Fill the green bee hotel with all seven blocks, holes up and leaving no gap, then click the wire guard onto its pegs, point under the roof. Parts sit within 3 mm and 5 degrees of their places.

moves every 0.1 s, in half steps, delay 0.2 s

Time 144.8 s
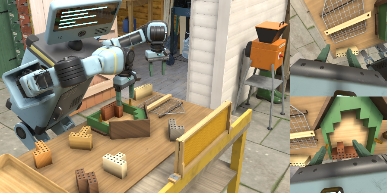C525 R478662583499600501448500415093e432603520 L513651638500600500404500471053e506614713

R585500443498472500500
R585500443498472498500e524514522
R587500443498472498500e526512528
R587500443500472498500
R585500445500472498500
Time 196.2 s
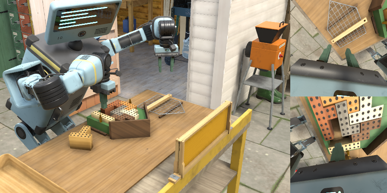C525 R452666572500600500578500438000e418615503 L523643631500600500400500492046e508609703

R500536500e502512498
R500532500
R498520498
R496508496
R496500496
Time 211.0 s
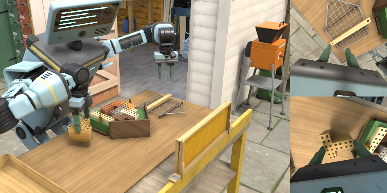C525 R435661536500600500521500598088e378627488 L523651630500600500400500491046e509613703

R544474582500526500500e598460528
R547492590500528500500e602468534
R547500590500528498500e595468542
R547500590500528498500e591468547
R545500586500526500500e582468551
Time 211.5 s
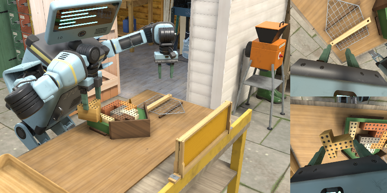C525 R446649556499600500543500590088e406614497 L523651630500600500400500491046e509613703

R538506573500522500500
R530512557500518498500
R521518538502512498500
R512522523502508500500
R505516510
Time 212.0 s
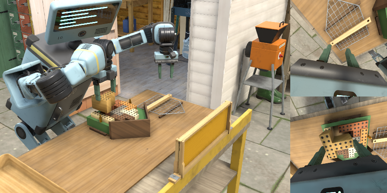C525 R456651576500600499560500580088e423609508 L523651630500600500400500491046e509613703

hold
hold
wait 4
R502502500
R502506498
R500508498
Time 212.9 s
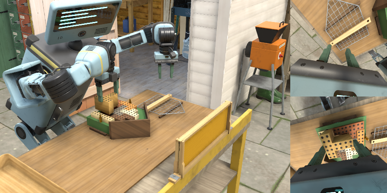C525 R457654578500600500562500578088e424610509 L523651630500600500400500491046e509613704

R500508500
R500510500
R500510500
R500506500
hold
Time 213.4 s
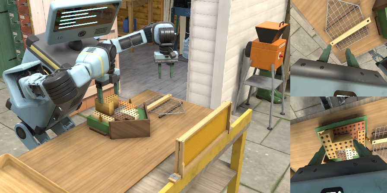C525 R457656578500600500562500578088e425611509 L523651630500600500400500491046e509613704

hold
R500508500
R500516500
R500516498
R500510498
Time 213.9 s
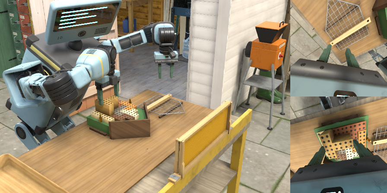C525 R457658578500600500562500578088e425612508 L523651630500600500400500491046e509613704

R500510500
R500510502
hold
hold
hold
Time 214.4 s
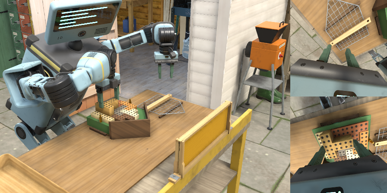C525 R458662578500600500562500578088e425614508 L523651630500600500400500491046e509613704

R500514500
R500526500e502508500
R500530500e502512498
R500526500e500512496
R498520500
R500510500500500500510
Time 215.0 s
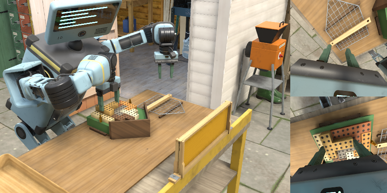C525 R458667578500600500562500578088e426617508 L523651630500600500400500491046e509613704

R500502500500500500508
hold
hold
hold
hold
R500484498 L498500498500506500500
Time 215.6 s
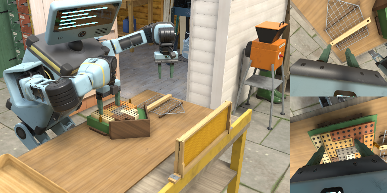C525 R457669578500600500562500578096e426618508 L523651630500600500400500491046e509613703

R498466494 L496500494500512500500
R492442479 L491500489500522500500
R483430461 L487500485500530500500
R473436438e435474465 L485500483500534500500
R464456421 L485502483500536500500
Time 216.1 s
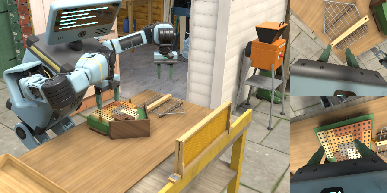C525 R456658573500600500562500578096e421613505 L521651628500600500400500506046e509614702

R457478412 L485510481500536500500
R451496410 L485524481500536500500e505508486
R449500412 L485544483500536500500e505512490
R447500413 L485558483500536500500
R443502415 L485568483500536500500
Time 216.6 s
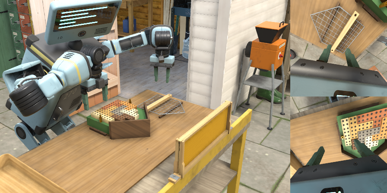C525 R444652550500600501562499578096e396616493 L518656623500600500408500539046e510615698

R440500417e389524483 L487566483500532500500
R438500419 L491552487500524500500
R436500421 L494534494498516500500
R436500427 L498516498
R441500435 L498506500500502500500
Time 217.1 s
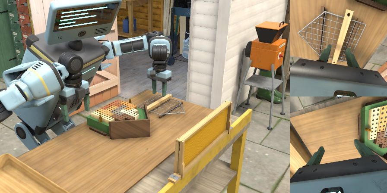C525 R427652528500600501562499578096e366624489 L515671619500600500421500562046e512623696

R456500452
R472500470 L500500500
R487500487
hold
hold
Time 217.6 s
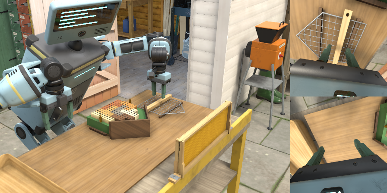C525 R417652516500600501562500578096e351628491 L514672619500600500422500562046e512623696

hold
L498508502
L496518502
L496534502
L498542502500498500488
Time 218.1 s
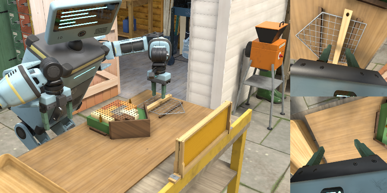C525 R417652516500600500562500578096e351628491 L514673620500600500422500562046e512623696

L498538502
L500524500
L500512500
hold
hold
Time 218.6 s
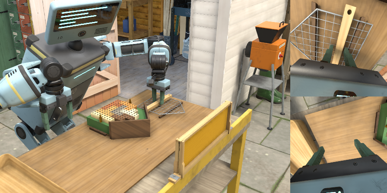C525 R417652517500600500562500578096e351628491 L514682620500600500421500562034e513628696

L500500500500500500476
hold
hold
hold
hold
hold
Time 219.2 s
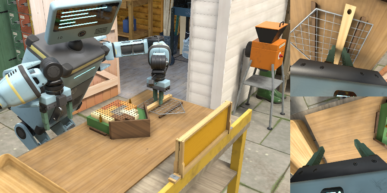C525 R417652517500600500562500578096e351628491 L514682620500600500421500562021e513628696

L500484500
L500462500
Re502500500 L498432498e496462498
L491414491e495452488
L474418478e496456474
L455438460e498464456
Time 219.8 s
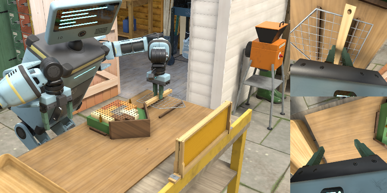C525 R417652517500600500562500578096e351628491 L513671620500600500421500562021e512624696

R500500498 L436464443e499472442
L423488434e498482428
L417498429e494484419
L417500429e491488417
L419500429e485488415
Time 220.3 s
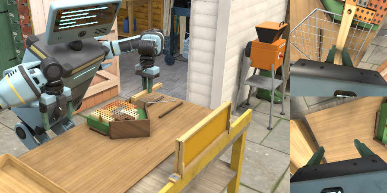C525 R417652516500600500562500578096e351629491 L496660604500600501421500562021e511614678

L419500429e479486414
L419498431
L423500434
L434500443500502500500
L446500454
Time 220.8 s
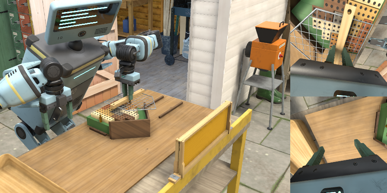C525 R417652516500600500562500578096e351629491 L476660587500600501421500562021e507611659

L462500469
L478500480
hold
L498500498
hold
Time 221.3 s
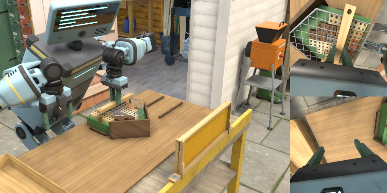C525 R417652516500600500562500578096e351629491 L465660577501600501422500562021e500611645

hold
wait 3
L498506500e500496502
L496512500500498500500
L498514500
L500514500
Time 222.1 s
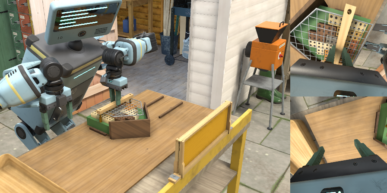C525 R417652516500600500562500578096e351629491 L465661577500600501422500562021e500611645

L500514500
L500514500
L500510500500500500500
hold
hold
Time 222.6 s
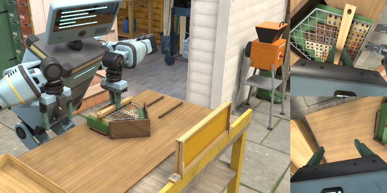C525 R417652516500600500562500578096e351629491 L465665577500600501421500562021e501613645

L500508500
L500516500
L500522500
L500530500
L500536500
L500540500
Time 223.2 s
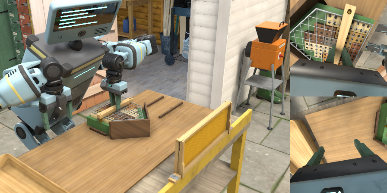C525 R417652516500600500562500578096e351628491 L465666577501600500421500562021e501613645

hold
hold
L500526500
L500512500
L500504500
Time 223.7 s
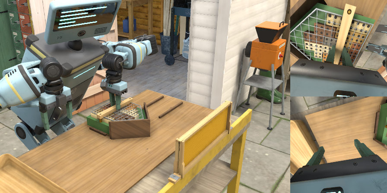C525 R416652517500600500562500578096e351629491 L465666577501600500421501562021e501614645

L500498500
L500496500
Le498494500
hold
hold
hold
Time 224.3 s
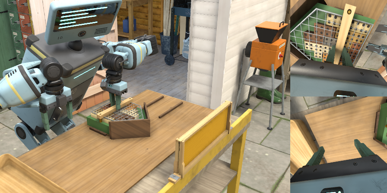C525 R417652516500600500562500578096e351629491 L465666577501600500421501562021e501613645

hold
L500498500502500500513
hold
hold
hold
L500500500
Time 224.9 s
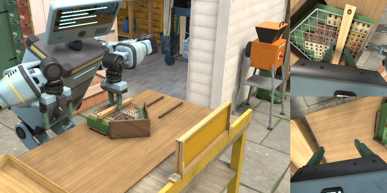C525 R417652516500600500562500578096e351629491 L465666577501600500421500562034e501613645

L500490500
L500474500
L504448504
L509428513e496460520
L520422526
L529424536
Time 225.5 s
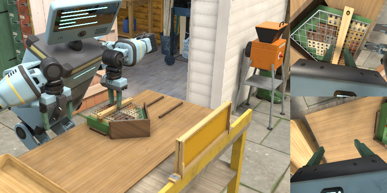C525 R417652516500600500562500578096e351629491 L465658578500600500421500562034e500608646

L537432545
L538444547
L531466539
L520484526
R500500500 L509494513
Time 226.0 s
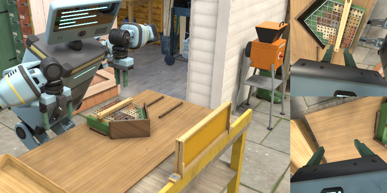C525 R417652516500600500562500578096e351629491 L473641587500600500421500562034e502602656

hold
hold
hold
hold
hold
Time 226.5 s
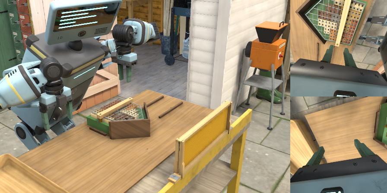C525 R417652516500600500562500578096e351629491 L475639591500600500421500562034e503602660

hold
hold
hold
hold
hold
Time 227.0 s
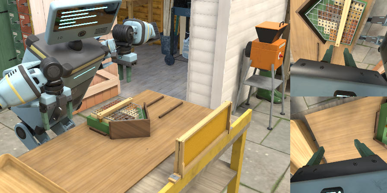C525 R417652516500600500562500578096e351629491 L475639591501600500421500562034e503602660

done
